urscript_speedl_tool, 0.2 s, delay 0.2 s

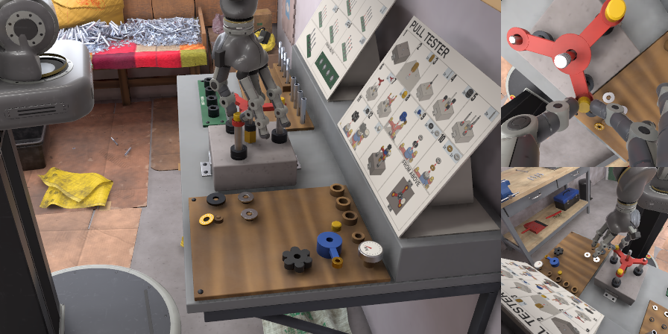R -28 538 1044, -2 100 2, 77 2 -64, 13, tips 0 -20 175, 30 102 174, 0 17 178, -30 95 176. Camera 716, 0 55 84, 100 0 0

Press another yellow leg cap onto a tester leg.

speedl(in_tool([0.003, -0.002, 0.001, 0.00, 0.00, 0.00]), a=5)
rq_move(254)
set_thumb([0.000, -0.023, 0.007])
set_index([0.000, -0.018, 0.010])
set_middle([0.000, 0.031, 0.017])
set_ring([0.000, 0.000, 0.000])
